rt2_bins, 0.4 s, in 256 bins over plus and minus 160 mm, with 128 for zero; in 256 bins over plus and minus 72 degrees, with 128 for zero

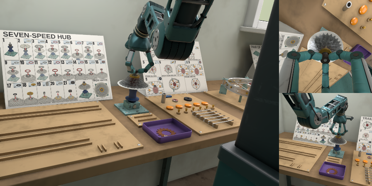R 562 -164 147, -1 1 -100, -100 -1 1, 20, tips 0 -19 135, 16 9 135, -15 9 135. Base. Camera -198 317 367, 79 -53 -32, -52 -84 11

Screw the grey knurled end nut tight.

0 128 128 128 128 128 165 210 128 125 128 132 130 129 124 130 128 128 128 128
